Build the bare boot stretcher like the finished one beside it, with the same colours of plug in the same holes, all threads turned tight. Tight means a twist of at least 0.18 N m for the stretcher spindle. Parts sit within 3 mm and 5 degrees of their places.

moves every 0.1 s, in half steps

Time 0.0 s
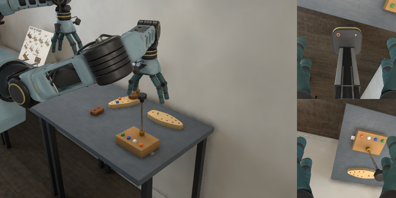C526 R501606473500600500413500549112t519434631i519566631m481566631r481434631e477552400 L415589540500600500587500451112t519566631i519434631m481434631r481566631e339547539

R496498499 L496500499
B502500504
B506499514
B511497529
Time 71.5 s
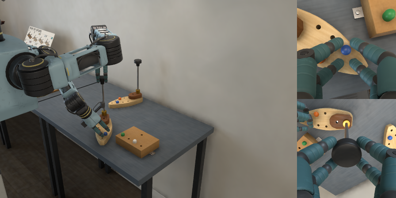C526 R445629566500600500487500599027t519478631i519522631m481522631r481479631e465573492 L450681528546584530556499417008t519512631i519488631m481488631r481512631e380605566

Rt500506498i500493498m500491497r500507497
hold
Rm500493498
R503502500 Lr500514504
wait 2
R501502499500546500500
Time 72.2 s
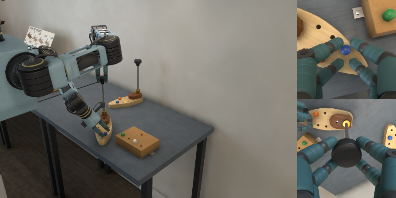C526 R446629566500600500487500599025t519480630i519521631m481520631r481480630e465573492 L450681528546584530556499417008t519512631i519488631m481488631r481512631e380605566

R500502500500592500500
R500502500500624500500
R500502500500634500500e496490501
R499502499500636500500 Lr500514504
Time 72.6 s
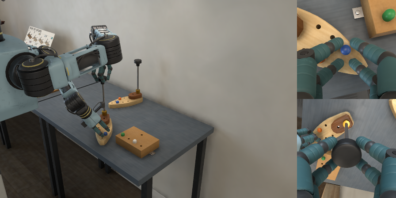C526 R446629566500600500550500587025t519480630i519521631m481520631r481480630e465572492 L450681528546584530556499417008t519512631i519488631m481488631r481512631e380605566

R499502499500636500500
R499502499500634500500
R499502501500634500500
R499502501500634500500
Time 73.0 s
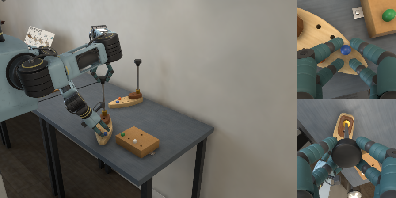C526 R446629566500600500598500522025t519480630i519521631m481520631r481480630e465571492 L450681528546584530556499417008t519512631i519488631m481488631r481512631e380605566

R499502501500636500500
R500502500501636499500 Lr500515504
R500502500501636499500
R500502500500634500500e496488501
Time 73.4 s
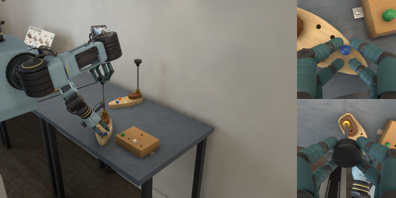C526 R445629566501600500582499442025t519480630i519521631m481520631r481480630e464570492 L450681529546584530556499417008t519512631i519488631m481488631r481512631e380605566

R500502500501634501500
R500502500501634501500
R500502500500636500500
R500502500500636500500
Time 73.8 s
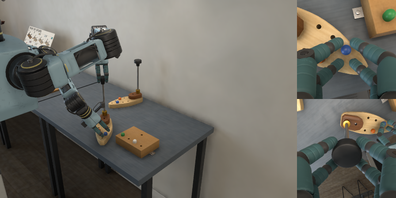C526 R445629566500600500513500401025t519480630i519522631m481520631r481481630e464567492 L450681529546584530556499417008t519512631i519488631m481488631r481512631e380605566

R500502500500636500500
R500502500500634500500
R500502500500634500500
R500502500500634500500
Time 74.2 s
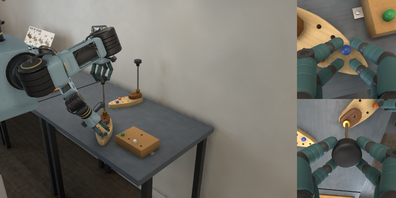C526 R446629566500600500435500424025t519480630i519522631m481520631r481480630e463566492 L450681528546584530556499417008t519512631i519488631m481488631r481512631e380605566

R499502499500636500500e491482503
R499502499500636500500
R497502500500636500500
R497502500500634500500
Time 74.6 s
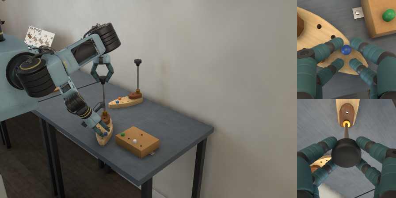C526 R446629566500600500400500497025t519479630i519521631m481520631r481480630e462563492 L450681529546584530556499417008t519512631i519488631m481488631r481512631e380605566

R499502499500634500500
R499500499500634500500
R499502499500628500500t500503500i500495499m500496499r500505499
R499502499500592500500t500501500i500498500m500499500r500502500
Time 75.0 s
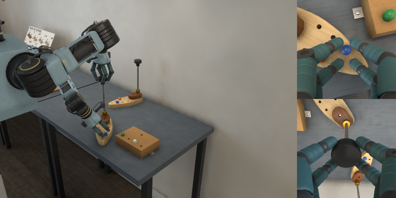C526 R446629566500600500429500571025t519479631i519521630m481520631r481480630e461560492 L450681529546584530556499417008t519512631i519488631m481488631r481513631e380605566

R499502499500542500500t500499500i500501500m500501500r500499500
R497502500500470500500t500497500i500504500m500503500r500497500 Lr500513504
R497502500500412500500m500503500
R500500500500378500500m500503500
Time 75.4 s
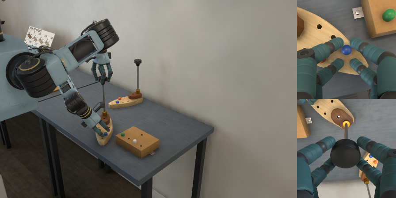C526 R445630566500600500427500569031t519476631i519523631m481522631r481476631e461560493 L450681529546584530556499417008t519512631i519488631m481488631r481513631e380605566

R500500500500368500500t500499500
R500500500500366500500
R501500499500364500500 Lr500512504
R501500499500364500500
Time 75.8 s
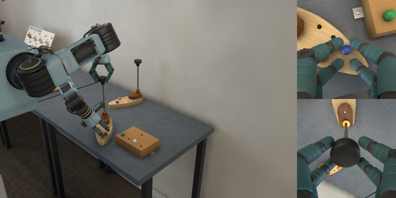C526 R445630566500600500400500494033t519475631i519525631m481524631r481476631e462563492 L450681529546584530556499417008t519512631i519488631m481488631r481513631e380605566

R500500497500364500500
R500500497500364500500m500502500r500499500 Lr500512505
R500500497500364500500t500499500i500501500
R501500499500366500500r500498500 Lr500511505
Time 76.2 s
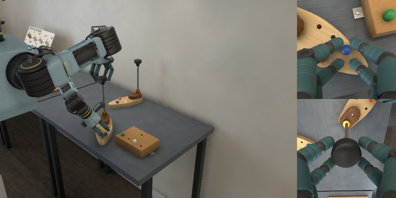C526 R445630566500600500438500422033t519475631i519525631m481525631r481476631e463566492 L450681529546584530556499417008t519512631i519488631m481488631r481512631e380605566

R500500500500366500500
R501500499500364500500 Lr500512504
R500500500500364500500e500506500
R501500499500364500500 Lr500513504
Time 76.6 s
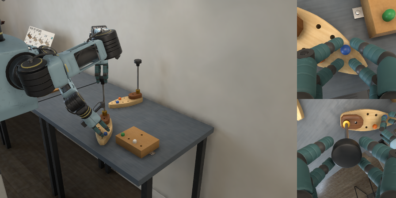C526 R445630566500600500516500401035t519474631i519526631m481526631r481474631e464568492 L450681528546584530556499417008t519512631i519488631m481488631r481511631e380605566

R499500499500364500500
R500500497500364500500
R500500497500366500500 Lr500514504
R501500499500366500500
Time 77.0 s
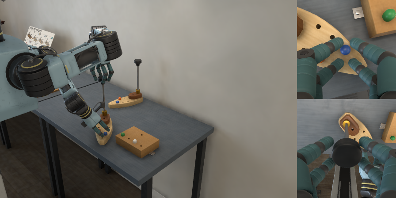C526 R445630566500600500584500446035t519474631i519526631m481526631r481474631e464570492 L450681529546584530556499417008t519512631i519488631m481488631r481511631e380605566

R500500500500364500500
R501500499500364500500
R501500499500364500500 Lr500515504
R501500499500364500500
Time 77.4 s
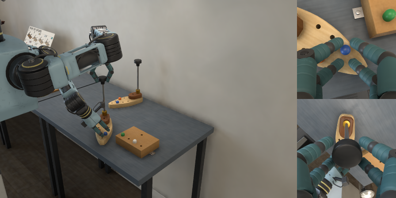C526 R445629566500600500597500526035t519474631i519526631m481526631r481474631e465571492 L450681529546584530556499417008t519512631i519488631m481488631r481511631e380605566

R501500499500364500500
R500500497499366501500
R499500499499366501500t500505500i500496500m500496500r500504500 Lr500515504
R501502499500366500500
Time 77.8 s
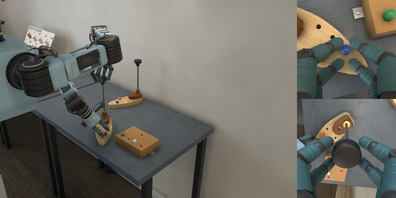C526 R445629566500600500546500589034t519475631i519525631m481525631r481475631e465573492 L450681529546584530556499417008t519512631i519488631m481488631r481512631e380605566

R501500499500372500500m500496500r500504500
R501500499500410500500t500505500i500496500m500496500r500504500
R501500499500454500500t499499500i500496500m500496500r500499500
Rm500501500r500499500
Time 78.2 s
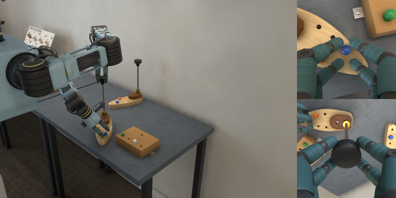C526 R445629566500600500488500599026t519479631i519521631m481521631r481477631e465574492 L450681529546584530556499417008t519512631i519488631m481488631r481512631e380605566

Rt499503499i500497499m500496499r500505499
Rt500507498i500494498m500493498r500510498
R501500499m500492498 Lr500513504
R501500499500508500500r500508498e497492503
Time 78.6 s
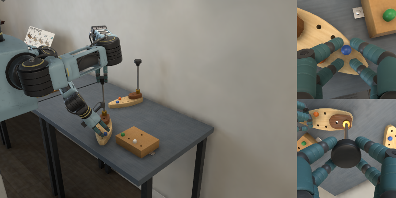C526 R445630566500600500487500599024t519479631i519520631m481520631r481479631e465574492 L450681529546584530556499417008t519512631i519488631m481488631r481513631e380605566

R501500501500546500500
R501500501500590500500
R503500500500622500500
R503500500500634500500
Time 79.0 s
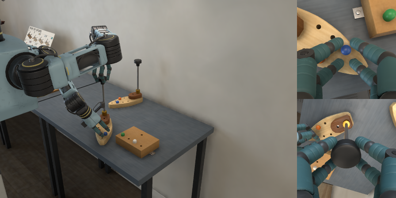C526 R446630566500600500540500592024t519479631i519520630m481520631r481479631e465572492 L450681529546584530556499417008t519512631i519488631m481488631r481512631e380605566

R501500499500636500500
R501500499500634500500
R501500499501634499500
R501500499501634499500
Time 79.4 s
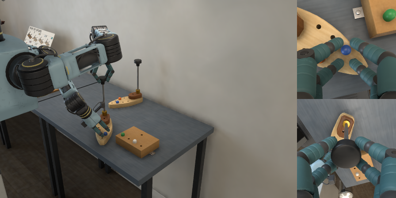C526 R446630566500600500595500532024t519480631i519520630m481520631r481479631e465572492 L450681529546584530556499417008t519512631i519488631m481488631r481512631e380605566

R501500499501636499500
R501500499501636501500e499488499
R500500497500636500500 Lr500513505
R500500497500636500500
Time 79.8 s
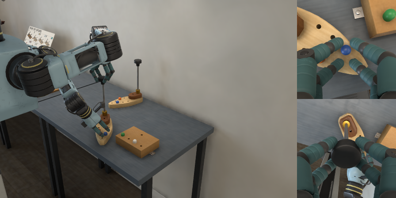C526 R446630566500600500587500452024t519480631i519520630m481520631r481479631e465570492 L450681529546584530556499417008t519512631i519488631m481488631r481512631e380605566

R500500497500636500500
R500500497501634499500 Lr500514505
R499500496501634499500
R499500496500636500500
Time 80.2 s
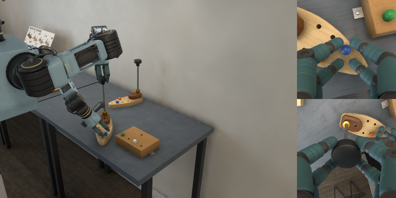C526 R446630566501600500523500403024t519480631i519520630m481520631r481479631e464568492 L450681529546584530556499417008t519512631i519488631m481488631r481512631e380605566

R499500496500636500500
R499500499500636500500
R499500499500634500500
R499500499500636500500e492482500
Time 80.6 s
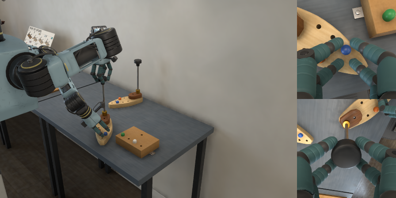C526 R445630566500600500444500417024t519480631i519520630m481520631r481479631e464567492 L450681528546584530556499417008t519512631i519488631m481488631r481512631e380605566

R499500499500636500500
R499500499500636500500
R499500499500634500500 Lr500514504
R500500500500634500500
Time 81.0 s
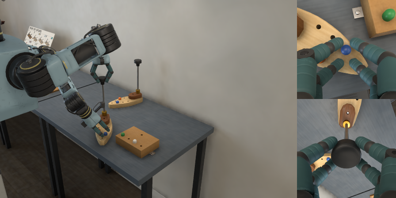C526 R445630566500600500401500486024t519480631i519520630m481520631r481479631e462564492 L450681528546584530556499417008t519512631i519488631m481488631r481512631e380605566

R500500500500636500500
R500500500500636500500
R501500501500636500500
R501500501500628500500t500504499i500495498m500495498r500505498
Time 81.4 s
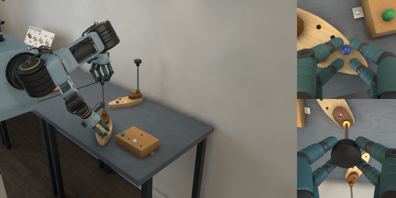C526 R445630566500600500423500564024t519480631i519520630m481520631r481479631e461561492 L450681528546584530556499417008t519512631i519488631m481488631r481512631e380605566

R501500501500590500500t500501500i500498500m500498500r500502500
R501500501500540500500t500499500i500501500m500501500r500499500
R500500500500472500500t500497500i500504500m500504500r500497500
R500500500500416500500t500497500i500504500m500504500r500496500 Lr500513504
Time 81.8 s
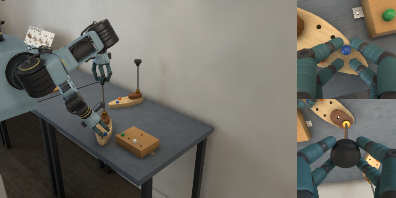C526 R445630566500600500434500575029t519477631i519522631m481522631r481476631e460560493 L450681528546584530556499417008t519512631i519488631m481488631r481512631e380605566

R501502499500380500500
R503502497500368500500t500498500
R503500497500366500500
R501500499500368500500m500502500
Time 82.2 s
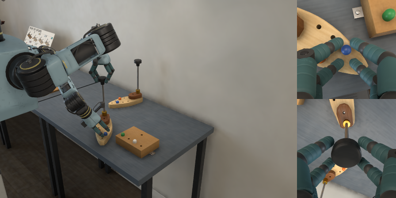C526 R446630566500600500400500505033t519475631i519524631m481524631r481474631e462563492 L450681528546584530556499417008t519512631i519488631m481488631r481513631e380605566

R501500499500368500500i500501500
R501500499500366500500
R501500499500366500500
R500500497500366500500
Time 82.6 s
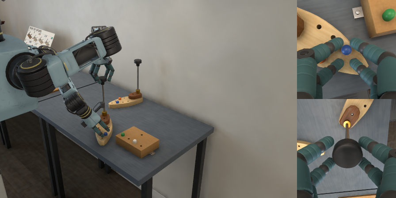C526 R446630566500600500428500431034t519475631i519525631m481526631r481474631e463566492 L450681528546584530556499417008t519512631i519488631m481488631r481513631e380605566

R500500500500366500500 Lr500512503
R501500499500366500500t499499500i500501500
R501500499500366500500e501508501
R501500499500368500500 Lr500511504
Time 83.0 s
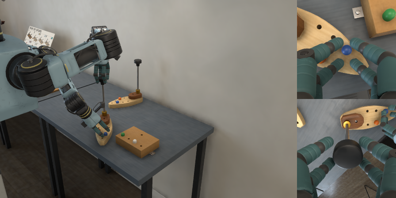C526 R446630566500600500502500400035t518474631i519526631m481526631r481474631e464568492 L450681528546584530556499417008t519512631i519488631m481488631r481513631e380605566

R499500499500368500500
R499500499500366500500 Lr500510504
R500500497500366500500
R501500499500366500500
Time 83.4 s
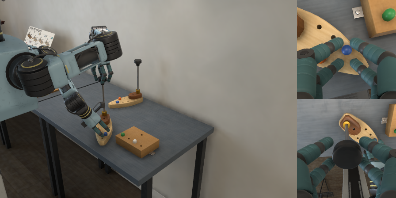C526 R446630566500600500575500433036t518474631i519526631m481526631r481474631e464570492 L450681528546584530556499417008t519512631i519488631m481488631r481513631e380605566

R501500499500366500500
R500500500500366500500 Lr500509504
R500502500500366500500
R500500500500366500500t500505500i500496500m500495500r500505500
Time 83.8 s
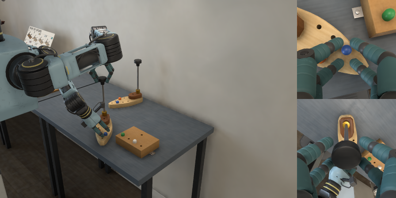C526 R446630566500600500600500510036t518474631i519526631m481526631r481474631e465571492 L450681528546584530556499417008t519512631i519488631m481488631r481513631e380605566

R501500499500368500500
R501500499499374501500r500505500
R500500500499412501500t500505500i500496501m500495500r500499500 Lr500509504
Rt500499500i500496501m500501500
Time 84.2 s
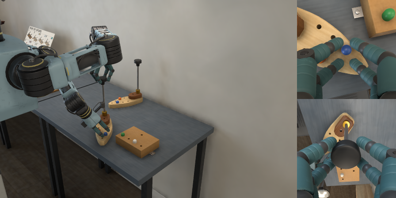C526 R446630566500600500572500569026t518479631i519521631m481521631r481476632e465573492 L450681528546584530556499417008t519512631i519488631m481488631r481513631e380605566

R500500500500486500500t500499500i500496500m500501500 Lr500509504
Rt500502499i500498499m500497499r500505499 Lr500509504
Rt500507498i500494497m500491497r500511497
R501500499500508500500t500506499i500497498m500493498r500508498
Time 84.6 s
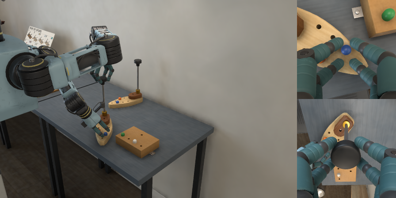C526 R446630566500600500570500571023t518480631i519519630m481521631r481477631e465573492 L450681528546584530556499417008t519512631i519488631m481488631r481512631e380605566

R501500499500546500500t500504499i500497499e497492503
R503500500500590500500i500497499m500493498 Lr500509504
R503500500500620500500i500496499
R503500500501630499500t500504499i500495499m500492498r500507498
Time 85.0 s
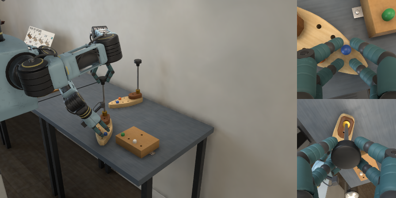C526 R446630566500600500597500526023t519480631i519519630m481521631r481477631e465572492 L450681528546584530556499417008t519512631i519488631m481488631r481512631e380605566

R504500499501632499500i500494499m500491498r500508498
R503500497500634500500t500505499m500490498 Lr500509504
R503500497500634500500
R501500496500634500500
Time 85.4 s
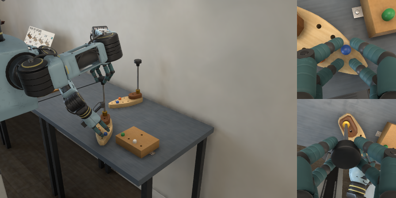C526 R446630566500600500585500447022t519480631i519519631m481521631r481477631e465570492 L450681528546584529556499417008t519512631i519488631m481488631r481512631e380605566

R501500496500632500500
R500500497500632500500e497484497
R500500497500634500500
R499500496500634500500
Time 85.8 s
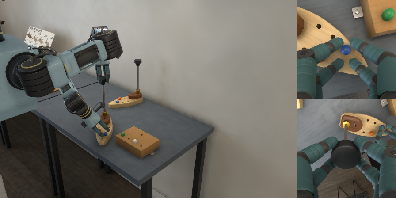C526 R446630565500600500519500402022t519480631i519518631m481520631r481477631e465568492 L450681528546584530556499417008t519512631i519488631m481488631r481512631e380605566

R499502496500634500500
R499502496500632500500
R499500496500632500500
R497500497500634500500
